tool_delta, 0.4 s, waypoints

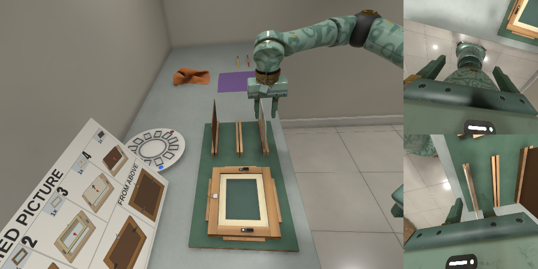R 152 440 615, 1 100 0, -100 1 10, 39. L 210 276 100, 0 100 0, 9 0 100, 110. Base. Camera 572, -8 63 77, 99 12 0

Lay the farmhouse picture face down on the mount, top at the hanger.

R500499501500500500461 L500500500 B500500500
